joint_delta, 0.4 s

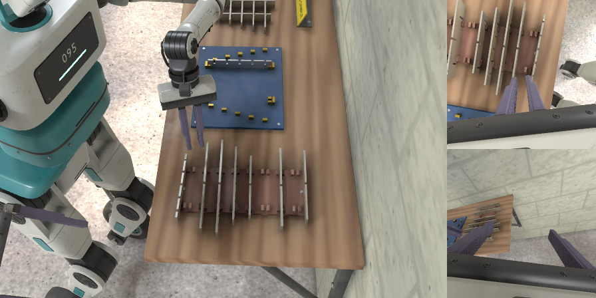R joints -21 46 65 137 -82 87 14, 360 -360 1076, 72 42 -55, 24 -90 -38, 128. L joints 66 42 -70 130 -110 89 30, 372 89 903, 18 -23 -96, -79 -61 0, 20. Torso joints 352. Base. Camera 781 -628 1921, -26 56 -79, 92 40 -2

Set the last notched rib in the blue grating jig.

R500500500499501500499500 L519354462391500489384500
